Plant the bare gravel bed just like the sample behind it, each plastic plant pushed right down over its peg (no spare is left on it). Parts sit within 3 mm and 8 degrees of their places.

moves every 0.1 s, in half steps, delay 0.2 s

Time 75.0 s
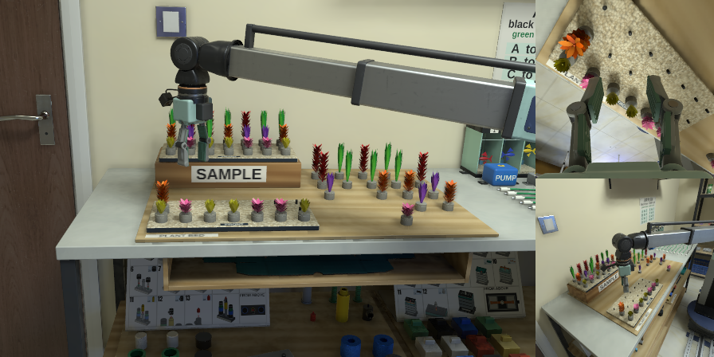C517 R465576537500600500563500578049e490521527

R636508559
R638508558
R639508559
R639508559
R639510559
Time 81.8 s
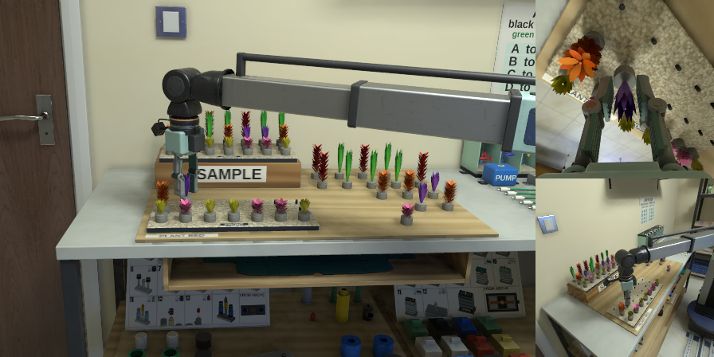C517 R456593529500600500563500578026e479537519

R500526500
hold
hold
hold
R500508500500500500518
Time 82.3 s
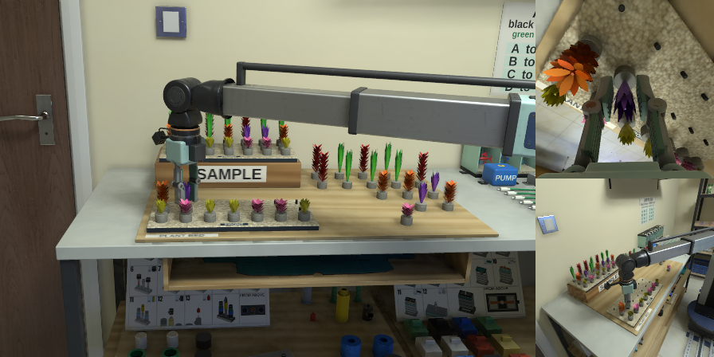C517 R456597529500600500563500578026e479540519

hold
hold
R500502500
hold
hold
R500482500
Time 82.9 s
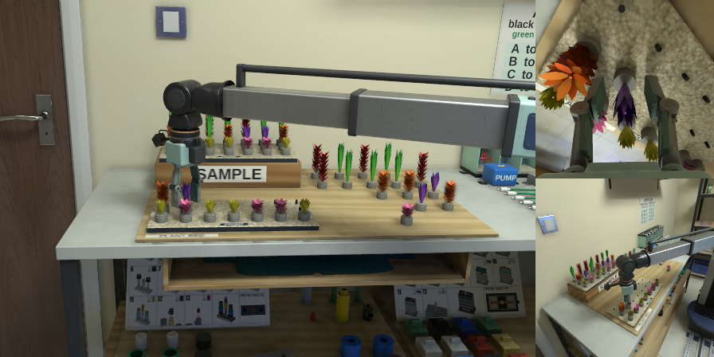C517 R456598529500600500563500578044e479541519

R500446500
R503414501
R508392502
R527394509500500500503
R552412519
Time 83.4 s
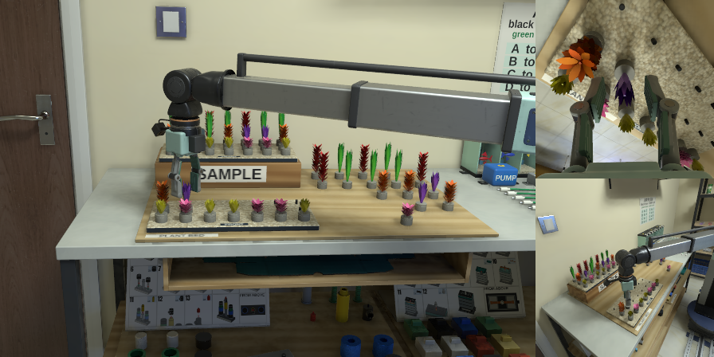C517 R456587529500600500563500578044e479531519

R583440531499500498503
R608466541
R626486546
R634498548500500500500
R638504550
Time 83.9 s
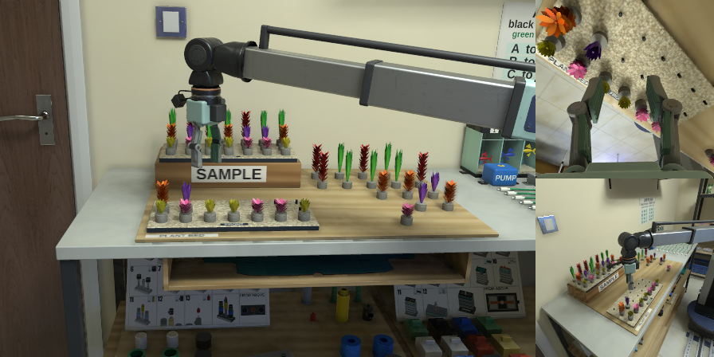C517 R472575535500600500563500578048e494521524

R638506550
R638506550
R639506552
R638506550
R638506550
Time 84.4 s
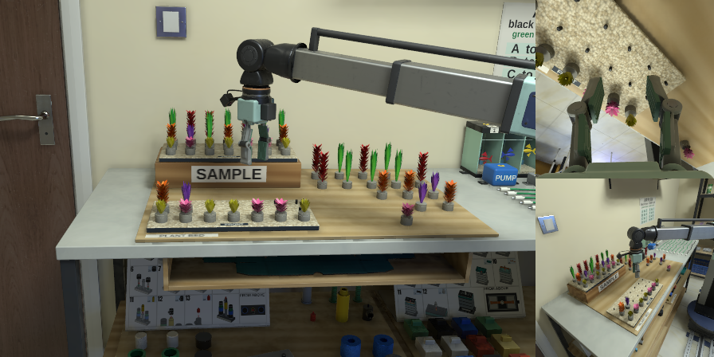C517 R499576545500600500563500578048e520522532

R638506550
R640506549
R640506549
R641508551
R639510552
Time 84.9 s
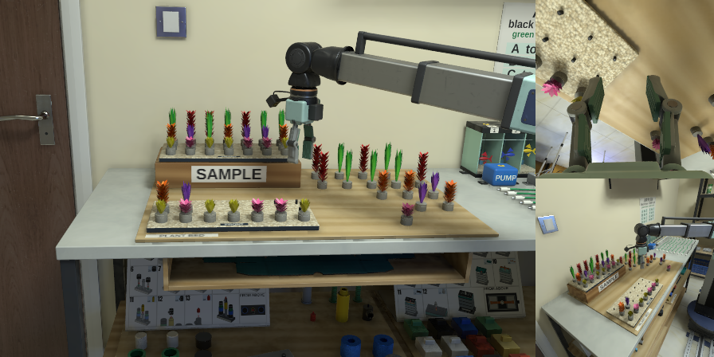C517 R526577555500600500563500578048e546523540

R638512550
R638514550
R638516550
R635520550
R632524549
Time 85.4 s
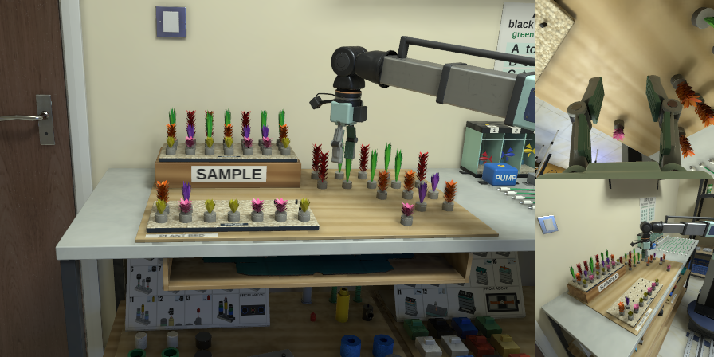C517 R554580565500600500563500578048e571525547

R618530541
R593536531
R562534520
R534522512
hold
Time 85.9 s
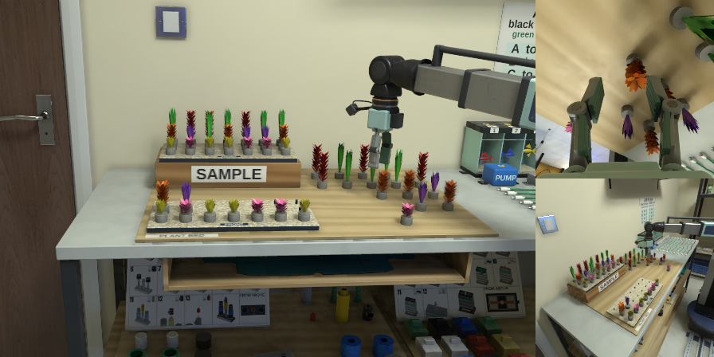C517 R575586573500600500563500578048e590530553

hold
hold
hold
R500524500
R499546498
R499566498
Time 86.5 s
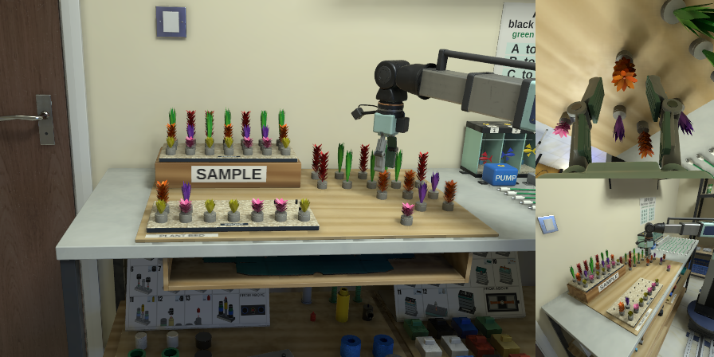C517 R577588573500600500563500578048e592532553

R500568500
R500556500
R500540500
hold
R500510500
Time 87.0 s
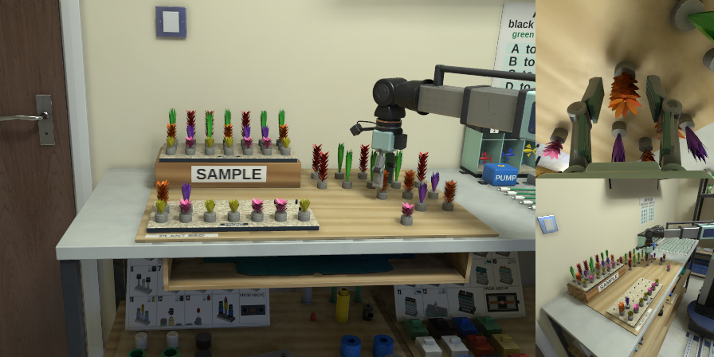C517 R577599573500600500563500578048e591542553

hold
R500500500500500500472
R500500500
hold
hold
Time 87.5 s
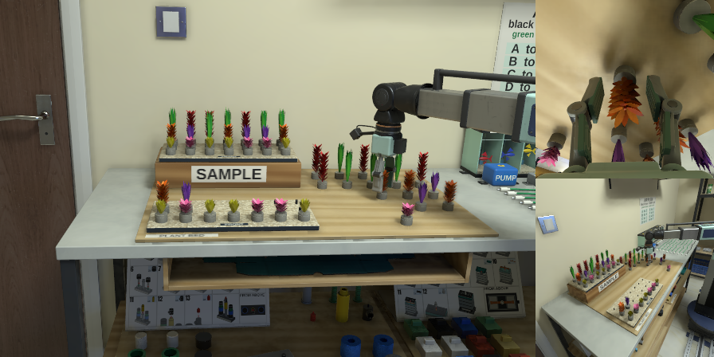C517 R577600573500600500563500578036e591543553

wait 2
R499496498
R493476497
R481454493
R458438482
R434434470
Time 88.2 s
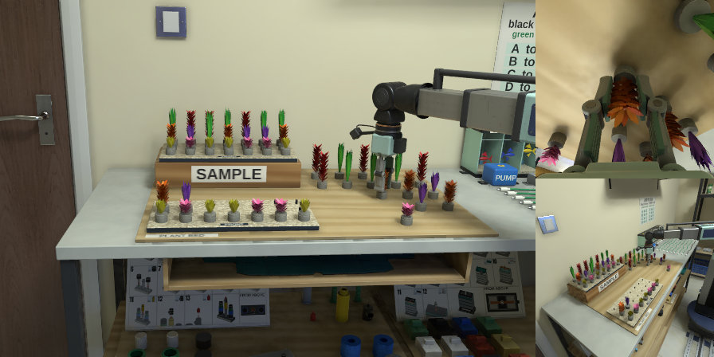C517 R576599573500600500563500578026e591540553

R409438460
R392448452
R380458448
R375468444
R372476443
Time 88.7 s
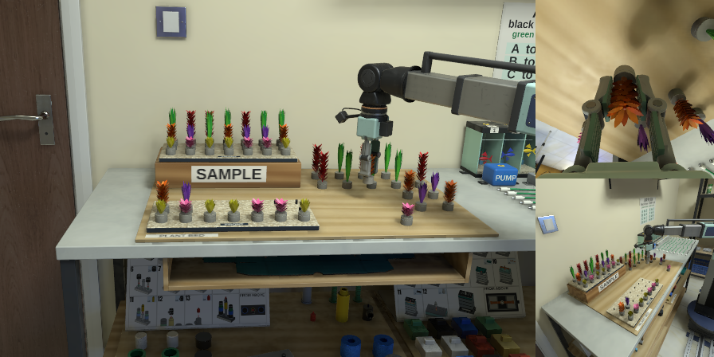C517 R561587567500600500563499578026e576531547

R371482442
R369486443
R369490443
R369492443
R369494443
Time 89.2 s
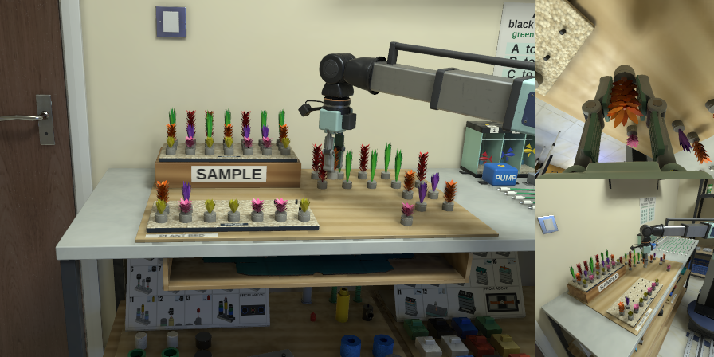C517 R536582555501600500563499578026e552527538

R368494441
R368496441
R368496441
R371498442
R372498443
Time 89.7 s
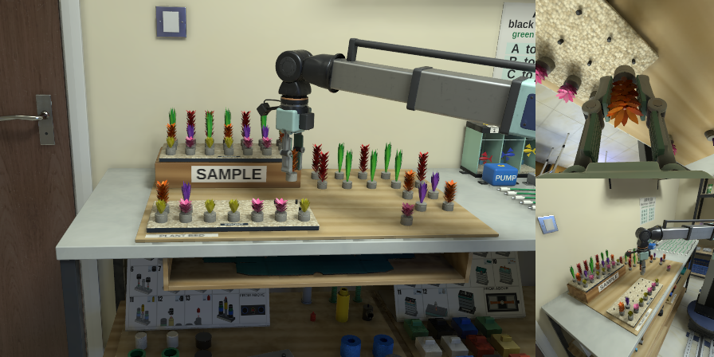C517 R510581544501600500563499578026e529526530

R378500445
R395502453
R417504462
R447504476
hold
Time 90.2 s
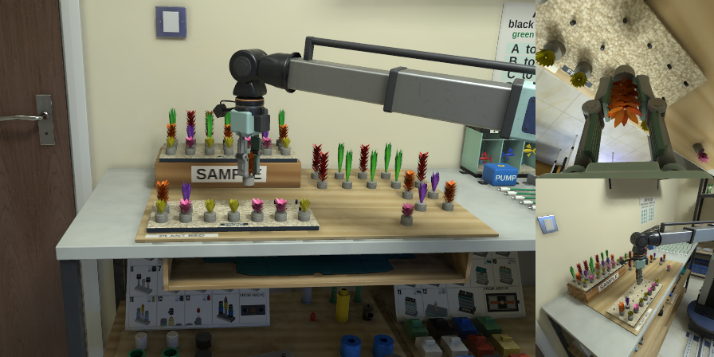C517 R487581533501600500563499578026e507526522

hold
hold
hold
R500520500
R500542500
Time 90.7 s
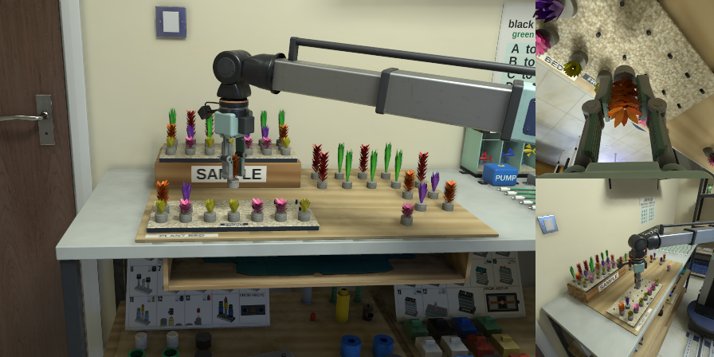C517 R482582531500600500563500578026e504527520

R500560500
R500566500
R500556500
R500544500
R500538500
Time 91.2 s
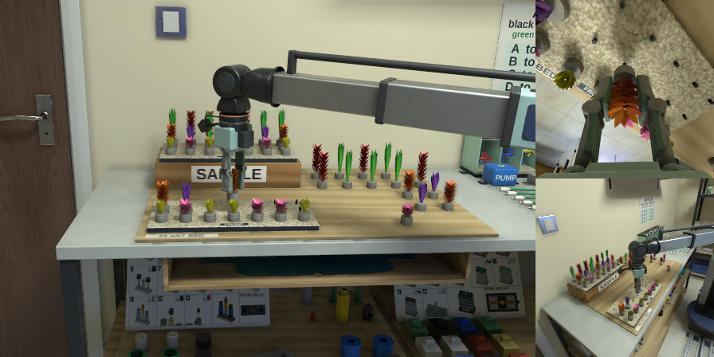C517 R482592531500600500563500578026e504535520

R500534500
R500524500
hold
R500508500
hold
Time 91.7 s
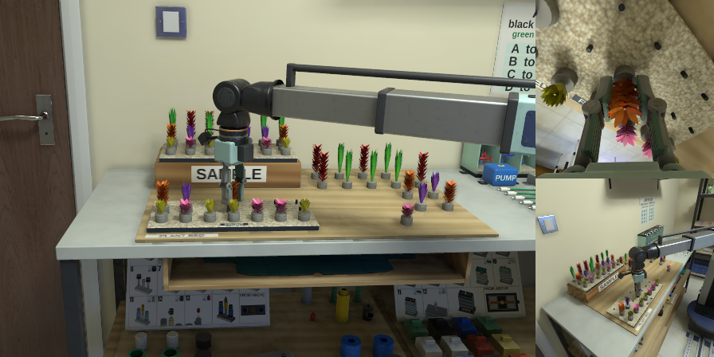C517 R482597531500600500563500578026e504540520

hold
R500508500500500500518
hold
hold
hold
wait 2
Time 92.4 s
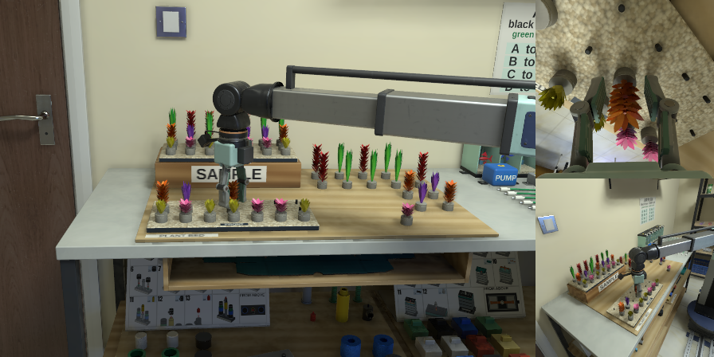C517 R482598531500600500563500578044e504541520

R500482500
R500448500
R503414501500500500503
R507392500500500500503
R527394505
R553412509
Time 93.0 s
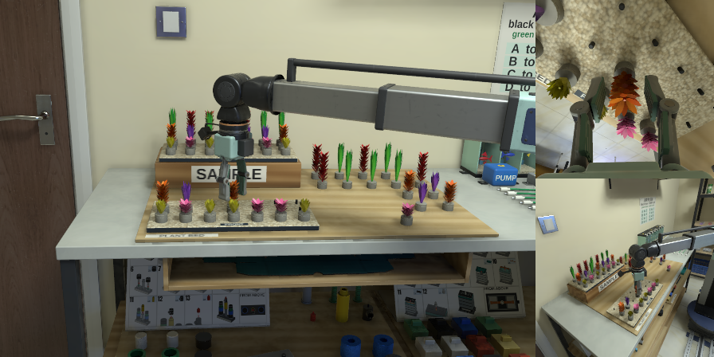C517 R482590531500600500563500578044e505532520

R586440517
R613466521
R632488526
R641500525
R644504526500500500503
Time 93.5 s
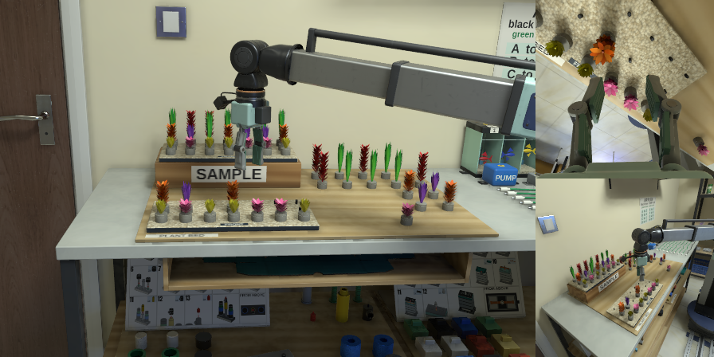C517 R496576534500600500563500578047e520521523

R644506526
R645506527
R645506527
R645506527
R645506527
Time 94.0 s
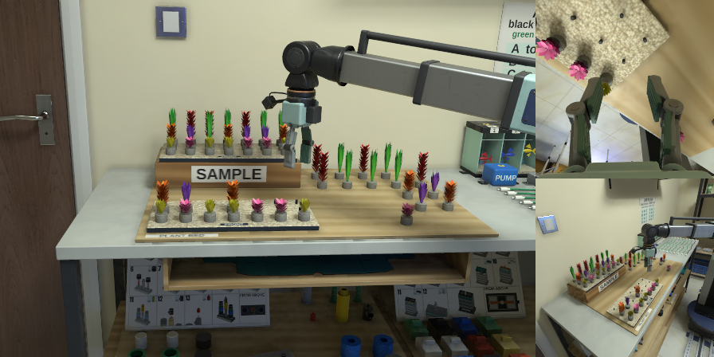C517 R524576539500600500563500578050e548522526

R645508524
R645508524
R644510526
R645512527
R645514527
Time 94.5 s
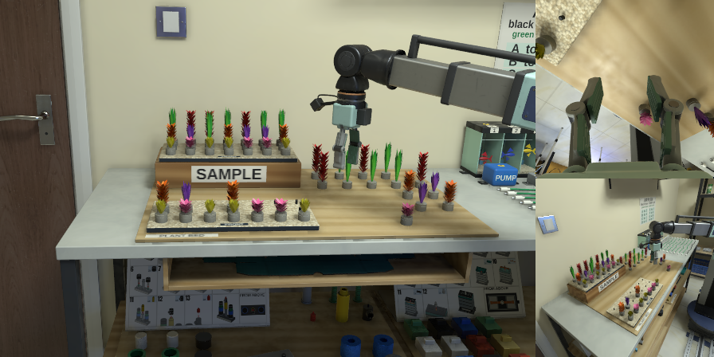C517 R552578544499600500563500578050e574524529

R644516526
R641520525
R638526524
R623532522
R596538518
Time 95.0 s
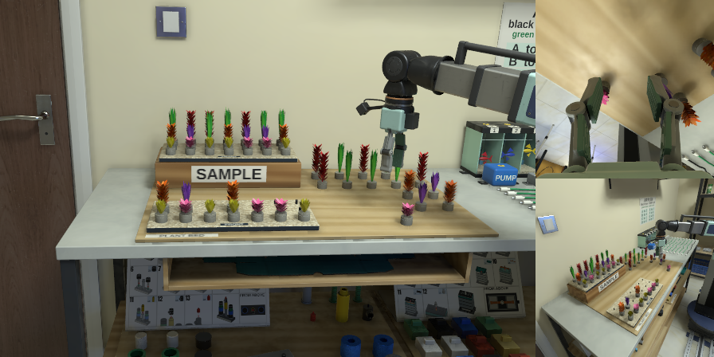C517 R581581550499600500563500578050e599527531

R564534512
hold
hold
hold
hold
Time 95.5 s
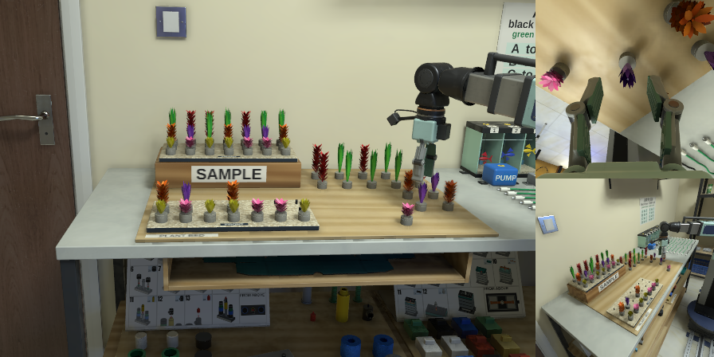C517 R596587553500600500563500578050e611532532

hold
R500524500
R500546500
R500566500
R502570499
R502556499
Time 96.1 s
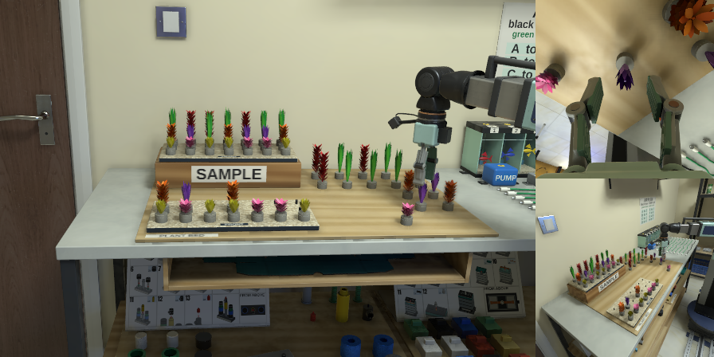C517 R596591553500600500563500578050e611536532

R500538500
R500522500
hold
hold
R500500500500500500470
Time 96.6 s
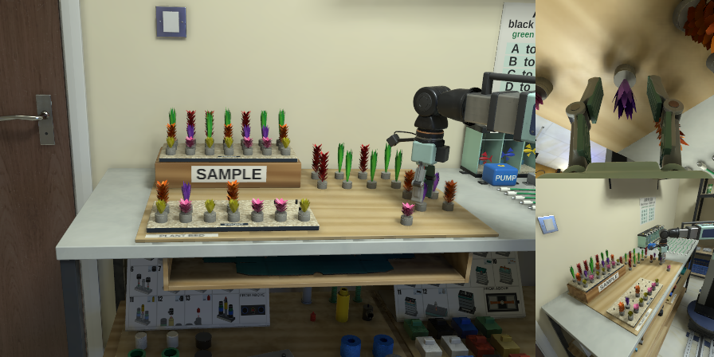C517 R596600553500600500563500578050e611543532

R500500500
hold
hold
hold
hold
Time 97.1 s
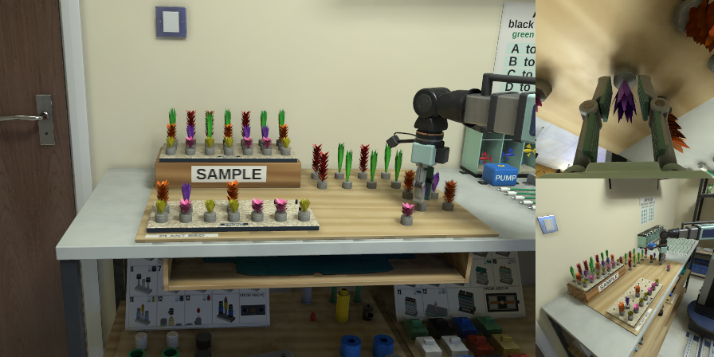C517 R596600553500600500563500578026e611543532

R498496501
R492476498
R479454497
R456438490
R432434486
R406438481
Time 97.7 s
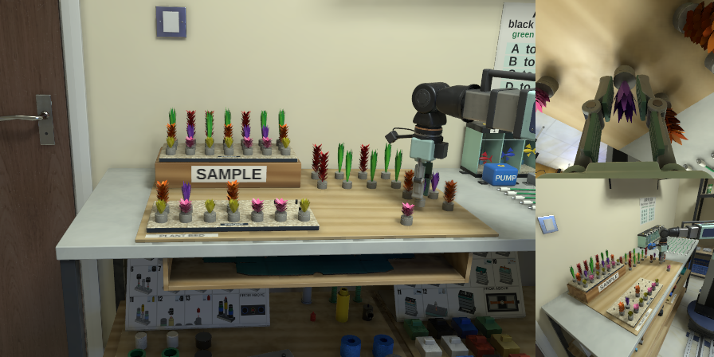C517 R594595552500600500563500578026e608538532

R386448477
R374458475
R365468474
R363476473
R360482472
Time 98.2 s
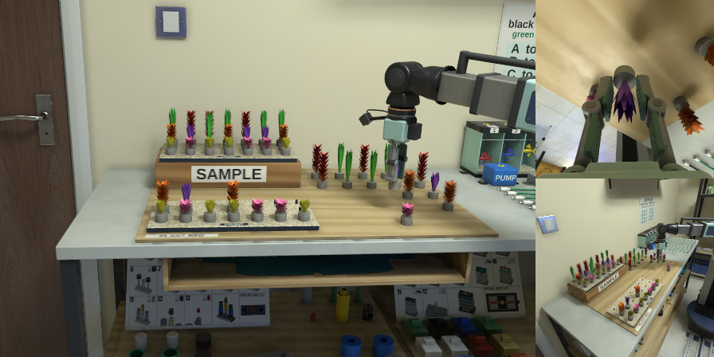C517 R572585548500600500563499578026e589530530

R360488472
R359490471
R359492471
R359494471
R360496472
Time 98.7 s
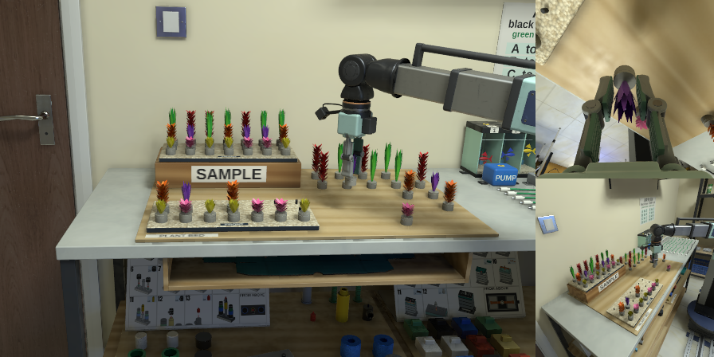C517 R545582542500600500563500578026e564527527

R360496472
R360496472
R360496472
R363498473
R368500474
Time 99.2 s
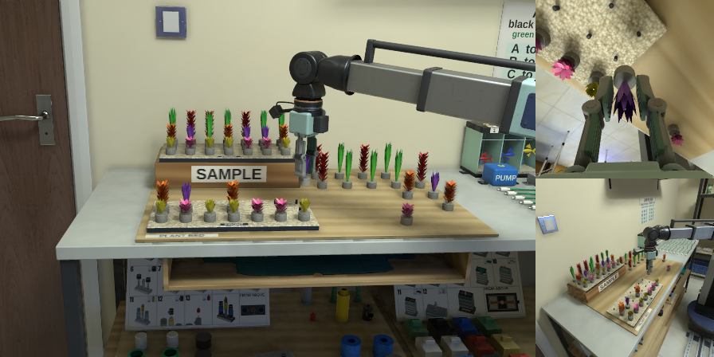C517 R517581537500600500563500578026e538526524

R388502476
R411504483
R445502487
R471502495
R489500497
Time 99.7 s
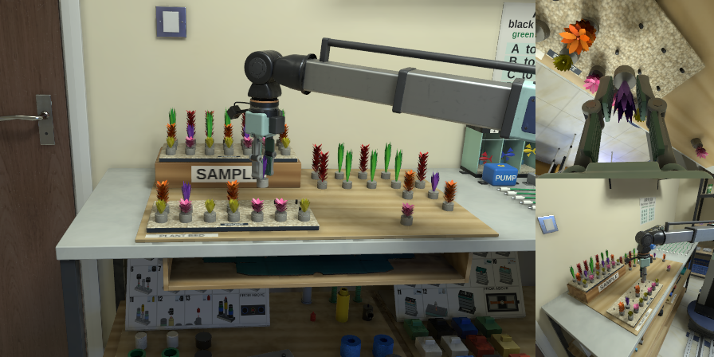C517 R496582533500600500563500578026e518527521

hold
hold
hold
R500522500
R500542500
R500560500
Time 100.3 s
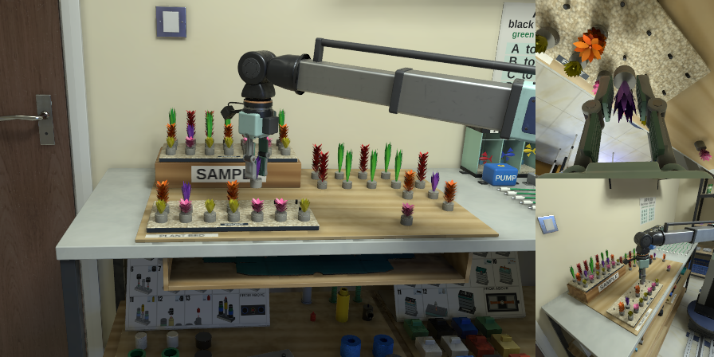C517 R495582532500600500563500578026e517527521

R500564500
R500556500
R500544500
R500538500
R500534500
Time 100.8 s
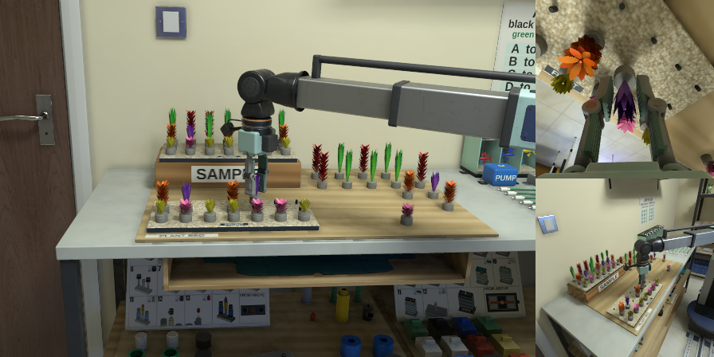C517 R495593533500600500563500578026e517537521

R500526500
hold
hold
hold
R500508500500500500518
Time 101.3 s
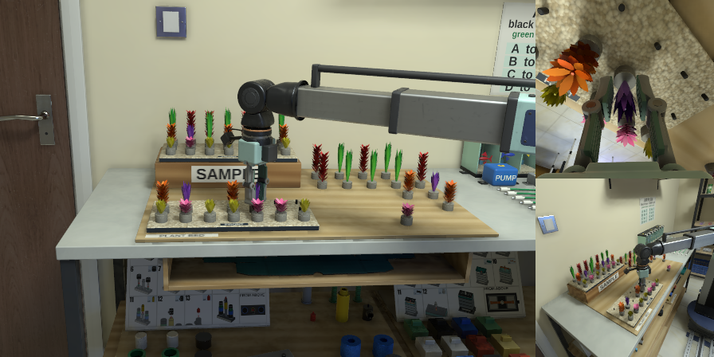C517 R495597532500600500563500578026e517540521

hold
hold
hold
R500480500
R500450500
R503416501
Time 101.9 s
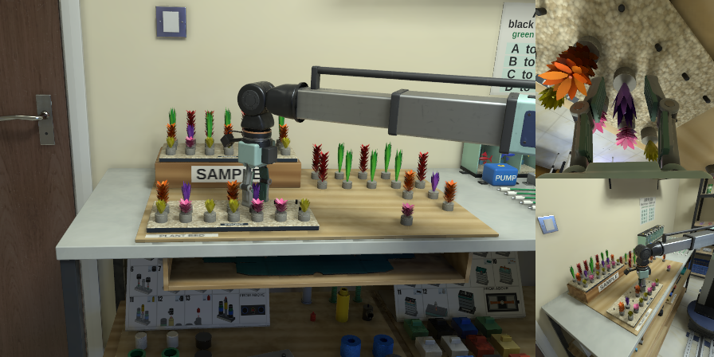C517 R495598532500600500563500578044e517540521

R507396503
R522396509500500500503
R547412518
R576438528499500498504
R604464538
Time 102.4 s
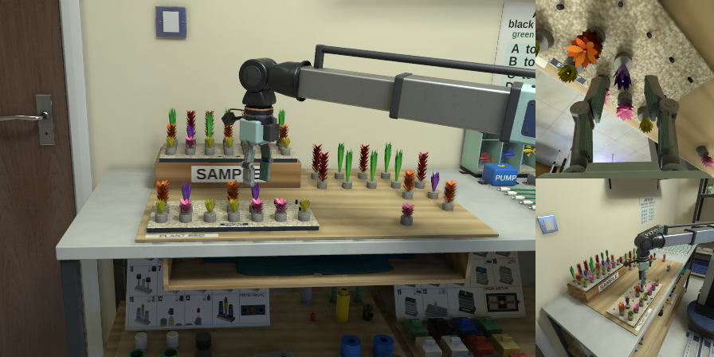C517 R496582533500600500563500578045e520525522

R620484545
R630496548500500500500
R633502551
R636506551
R635506550
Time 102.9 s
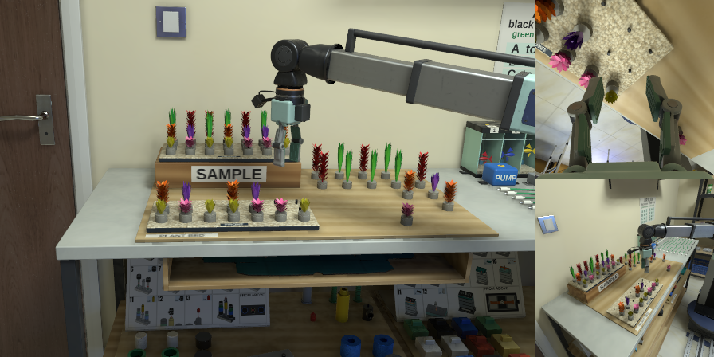C517 R517575541500600500563500578048e541521529

R635506550
R635506550
R635506550
R635506550
R635506550
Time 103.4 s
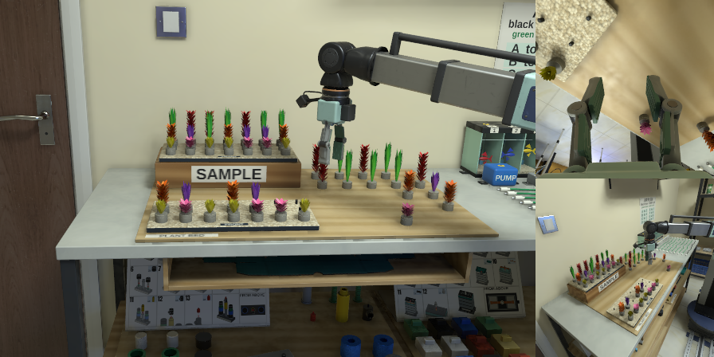C517 R544577551500600500563500578048e566523536

R636508551
R636508551
R635510550
R633510551
R633514551
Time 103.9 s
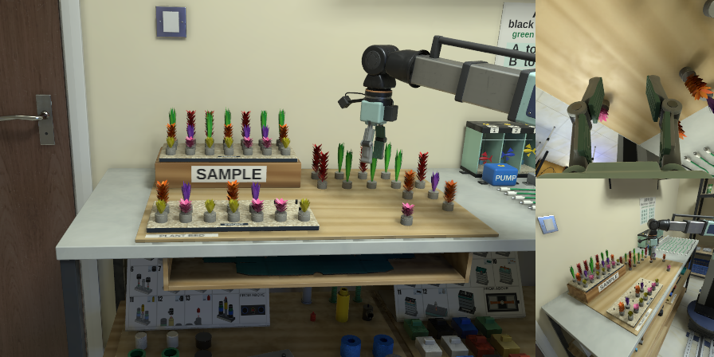C517 R571578561500600500563501578048e589524543

R633516551
R632520549
R630524548
R614530542
R590536533
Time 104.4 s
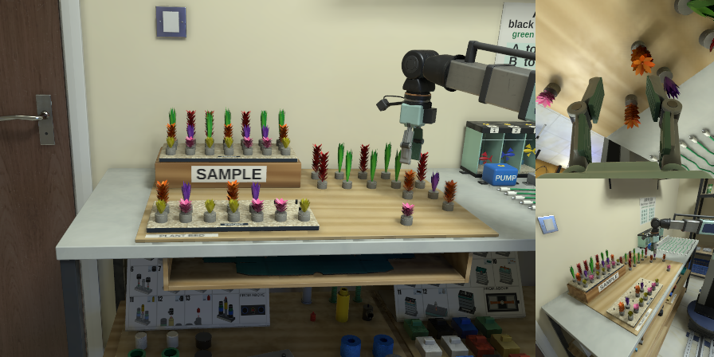C517 R597581571500600500563501578048e612527551

R559534522
hold
R515510505
hold
hold
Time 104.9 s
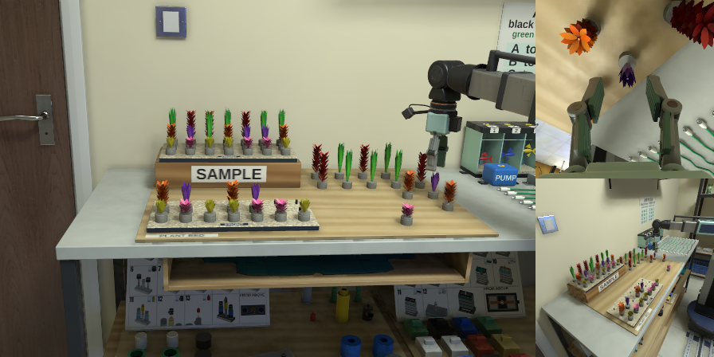C517 R611587577500600500563500578048e622532554

hold
hold
R500524500
R499546498
R499566498
R499568498
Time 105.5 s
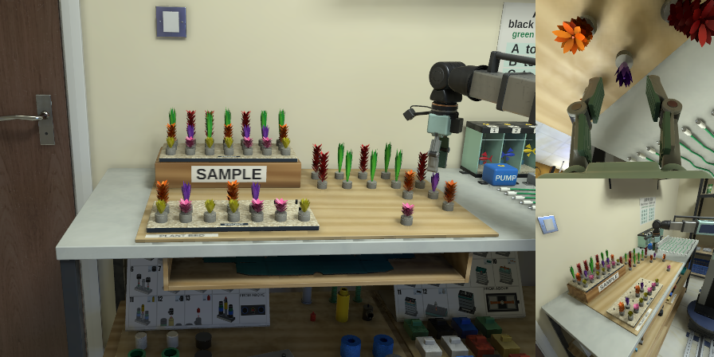C517 R612589577500600500563500578048e622534554

R500556500
R500538500
R500522500
hold
hold
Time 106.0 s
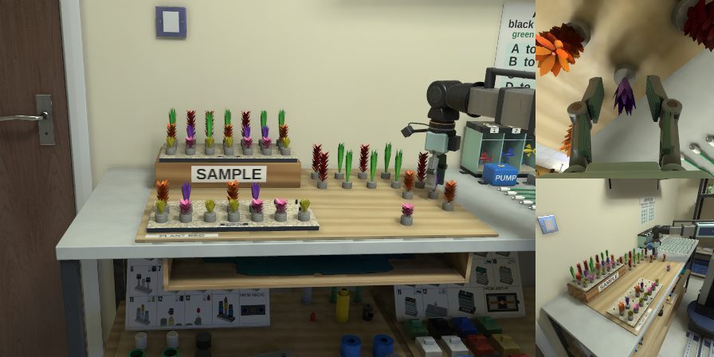C517 R612600577500600500563500578048e622542554

R500502500500500500472
R500500500
hold
hold
hold
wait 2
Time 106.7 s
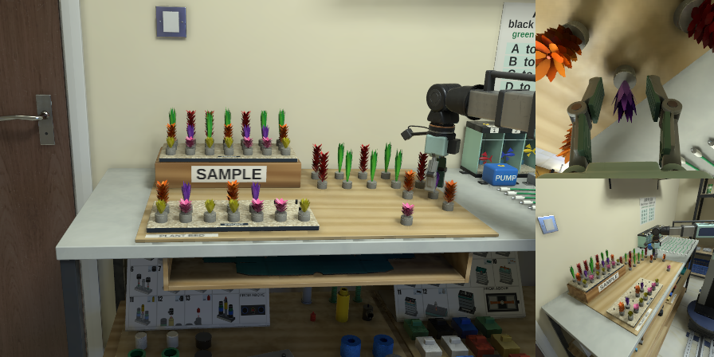C517 R612600577500600500563500578046e622543554

hold
R500496500
R495476496
R485452488
R471434473
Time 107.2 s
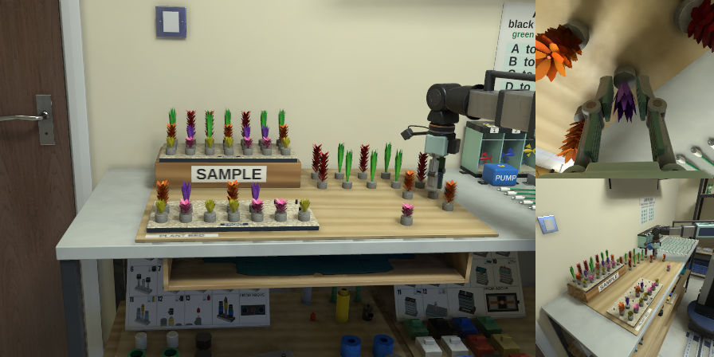C517 R612600577500600500563500578026e622542554

R455430458
R432434441
R415442428
R401454421
R391464417
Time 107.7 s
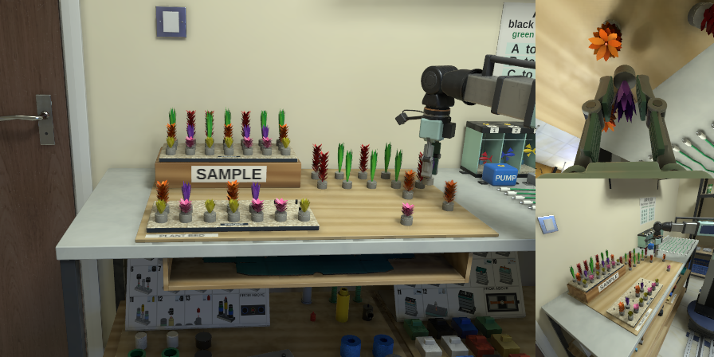C517 R602587568500600500563500578026e614532547

R383474420
R380480422
R376486427
R372490432
R368494436
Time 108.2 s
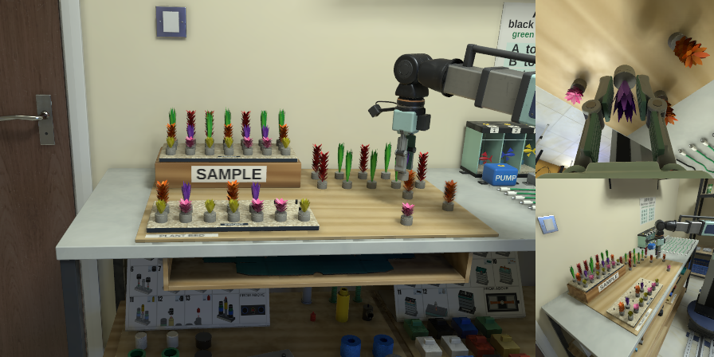C517 R579581553501600500563499578026e595527534

R367496442
R365498448
R363500451
R360500458
R359500463
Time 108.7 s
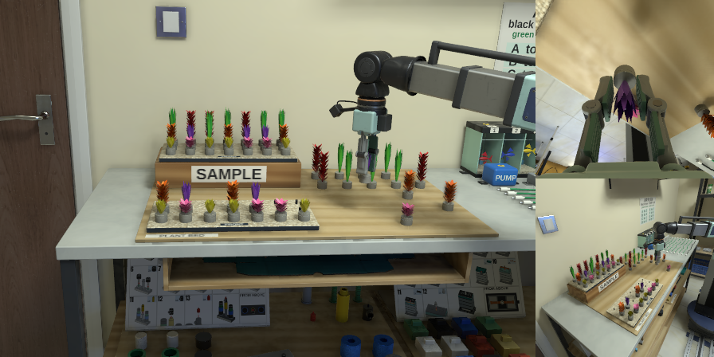C517 R553580541501600500563500578026e572526525

R358500469
R356502474
R358502481
R363504485
R382506489
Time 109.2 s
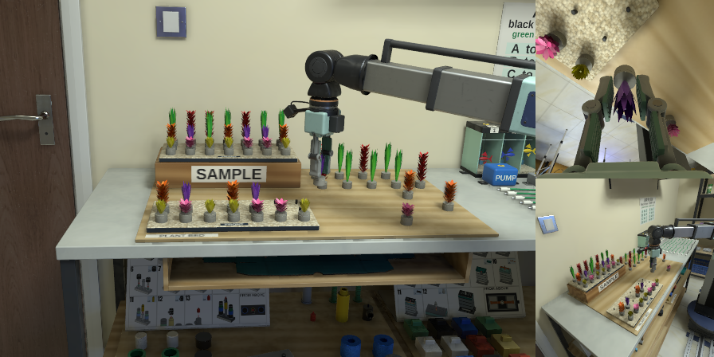C517 R525581535501600500563500578026e546526522

R409506494
R441504497
hold
hold
R497500499
